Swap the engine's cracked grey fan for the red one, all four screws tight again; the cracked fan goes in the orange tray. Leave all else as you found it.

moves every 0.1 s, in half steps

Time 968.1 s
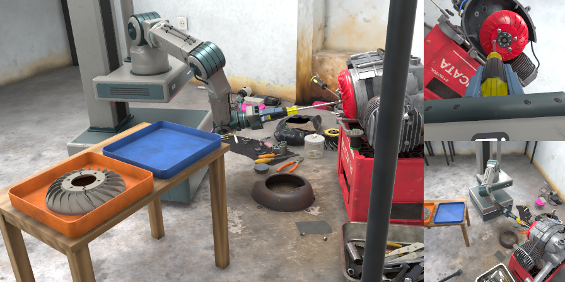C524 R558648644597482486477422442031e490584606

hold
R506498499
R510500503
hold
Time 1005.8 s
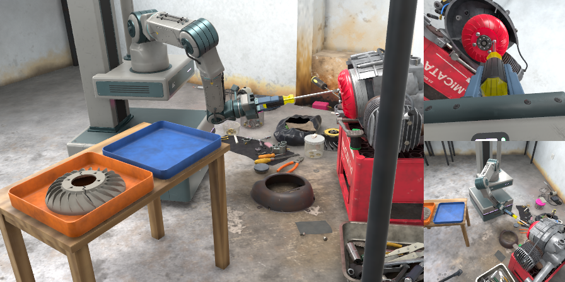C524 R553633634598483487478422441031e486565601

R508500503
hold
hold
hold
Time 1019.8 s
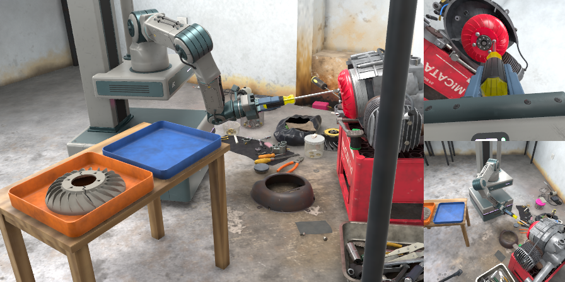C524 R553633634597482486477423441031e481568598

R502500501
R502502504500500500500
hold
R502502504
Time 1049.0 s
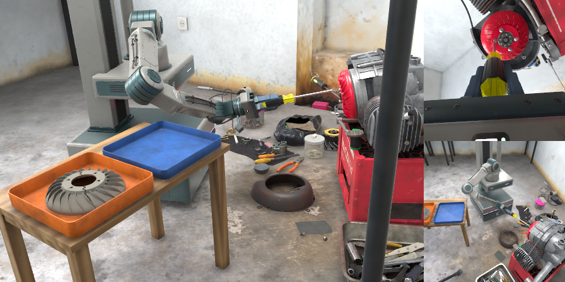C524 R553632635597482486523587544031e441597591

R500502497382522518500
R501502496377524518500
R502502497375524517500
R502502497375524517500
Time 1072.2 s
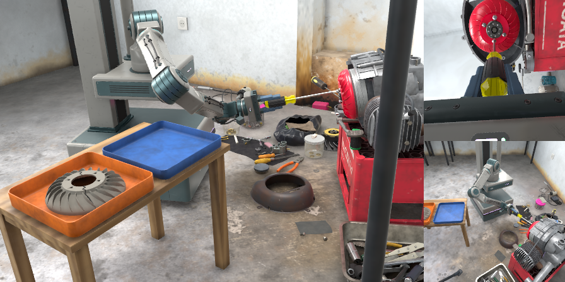C524 R557639650597482486520597516031e461600596

R500496497605482483500e501498498
R502498497570488488500e510494500
R501498498
R494500501
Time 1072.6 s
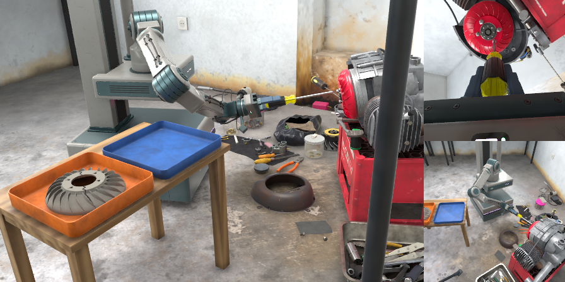C524 R557638649597482486523575562031e461598595

R487502500493502499500
R487502500452510506500
R494502498407520512500
R501502498381524516500
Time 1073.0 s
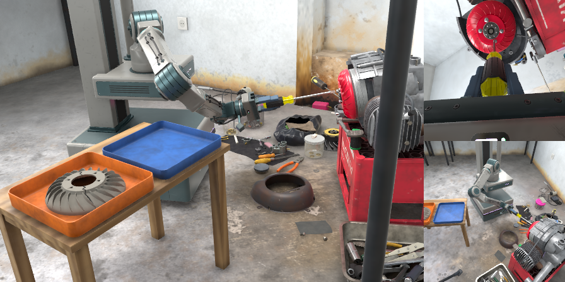C524 R555639649597482485523591535031e464596596

R502502497377524518500
R502500497377524518500e557456511
R501500496377524518500e553458513
R501502496377524518500
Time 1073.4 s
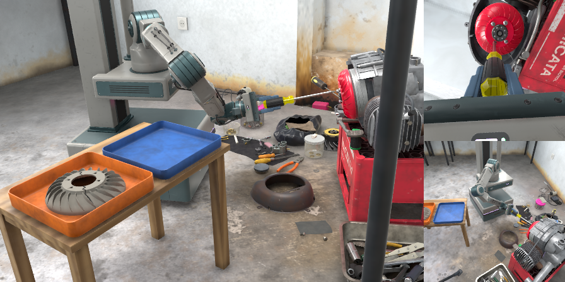C524 R555639648597481486509586450031e476587598

R502502497376524520500
R501502498374524519500e561464529
R501500498375524517500e538478519
R501500498375524517500e526486515
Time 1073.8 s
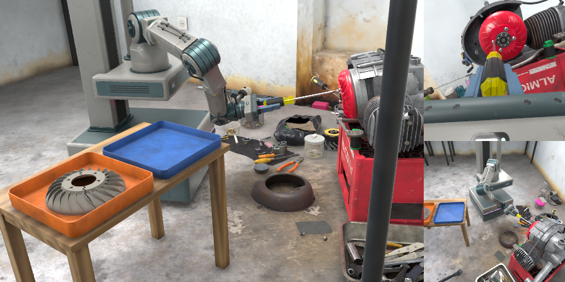C524 R555639648597482486491528404031e487580603

R501500498377526518500e517488508
R500498500375524517500e511492506
R500500500382522518500e498500499
R503498500415516512500e491506495
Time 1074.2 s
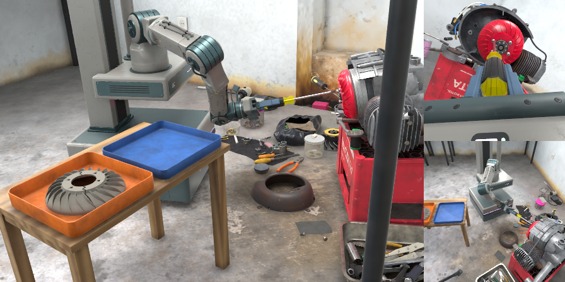C524 R555639648597482486477437426031e489579604

R506498499454510507500
R503500500482504501500
R503500502
R503502502
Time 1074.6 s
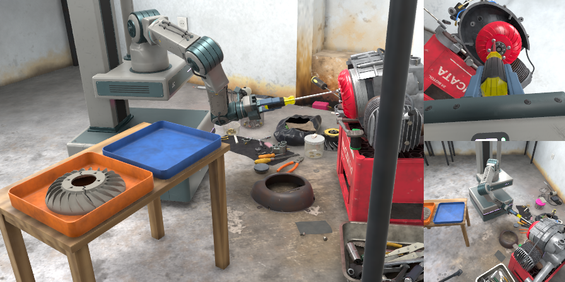C524 R556639648597481485476422442031e489579604

R502500504
R504502505
R504502505
R504502505
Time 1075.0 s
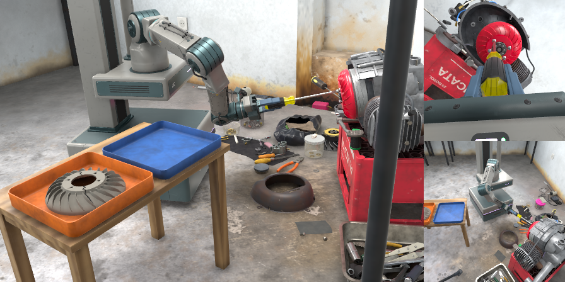C524 R556640648597481485476422442031e489580605

hold
R506498499
R505496494
Re493490492
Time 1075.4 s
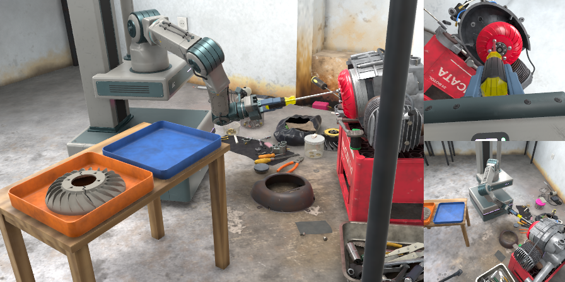C524 R557640648597481485476422442031e490580605

R502496497
hold
R503498500500500500500
hold
R503498500524496496500
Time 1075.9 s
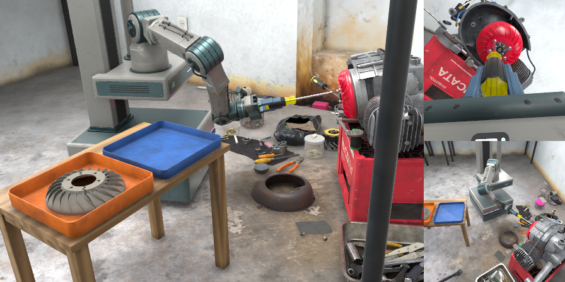C524 R557639648597482485477422442031e489579604

R503500500566488490500e462522478
R502500501598482485500
R502500501609480483500
R502500504612480483500e440544476
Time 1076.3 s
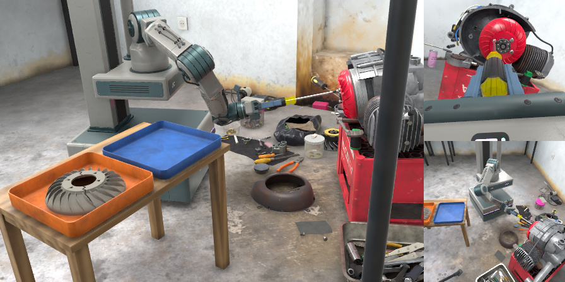C524 R557640648597482486480468407031e480585600

R503498502612478483500
R502498504612480483500
R500496503612480483500e441544487
R502496501612480483500
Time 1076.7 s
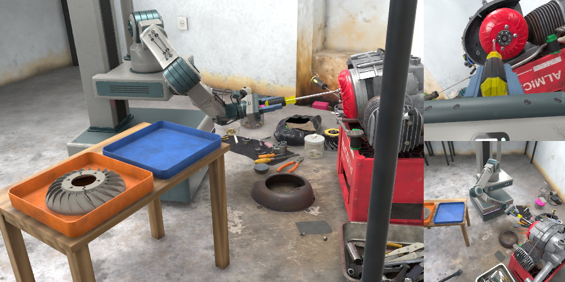C524 R557640649597482485495544411031e469594597

R502496501610478482500
R502496501610480482500e468526498
R502496501612480483500e482516501
R500494500612480483500e496502499
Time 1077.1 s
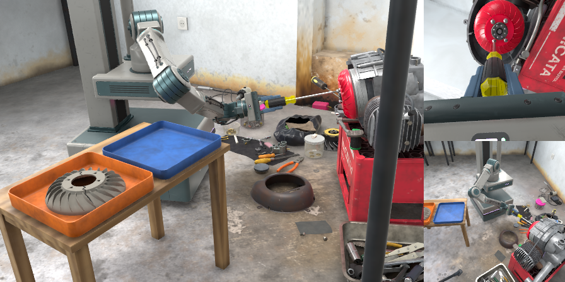C524 R557639650597482486513594468031e461600596

R501494498612480483500e498500499
R500496497612480483500e498500499
R501496496612480483500e490506500
R500496497587484486500e500498500
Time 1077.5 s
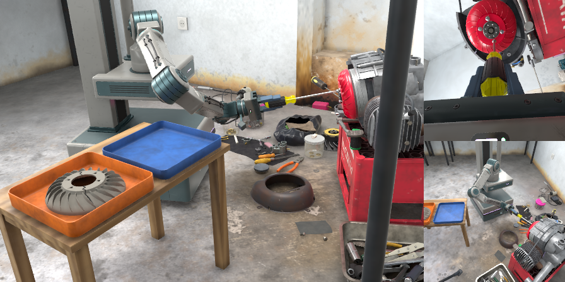C524 R557639649597482486522587544031e460600596

R501498498546492493500
R497500500
R490502500
R487502500475506503500
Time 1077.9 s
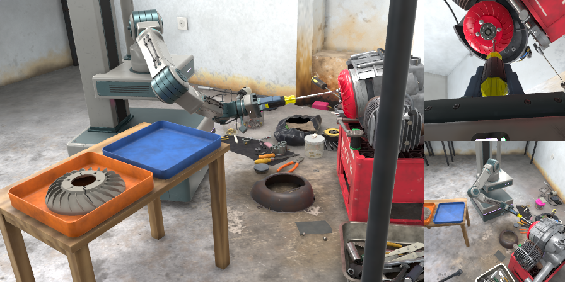C524 R556639649597482486523575562031e460599595

R493502499430516509500
R499502502392522515500
R501502498377524518500
R501502498377524518500
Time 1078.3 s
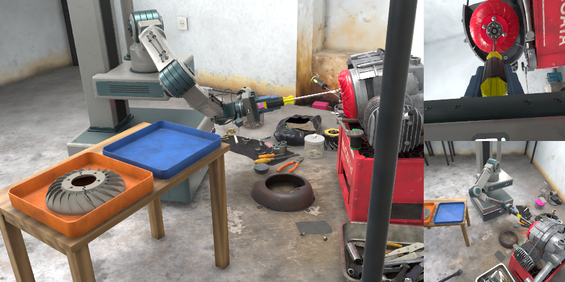C524 R555639649597482485519598503031e468593596

R502502497377524518500e556460513
R501502498377524518500
R501502498374524519500
R503502500374524519500
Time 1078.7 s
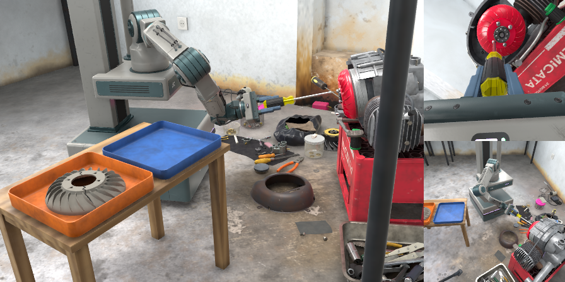C524 R555640649597482486502566425031e480585600

R504502498377524518500e556464526
R501500498377524518500e535476517
R501500498375524517500e517492511
R500498500375524517500e503500502
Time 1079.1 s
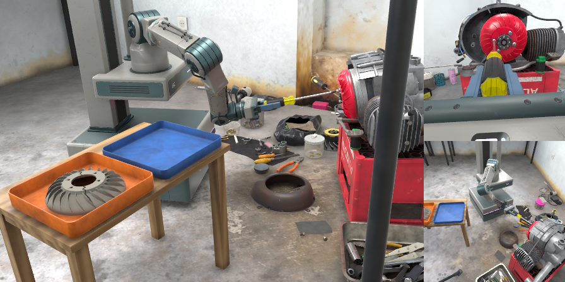C524 R556640648597482486485496401031e489580604

R500500500375524517500e503500502
R500500500398520514500e497502498
R504498501435512508500e494502495
R504500498469506504500
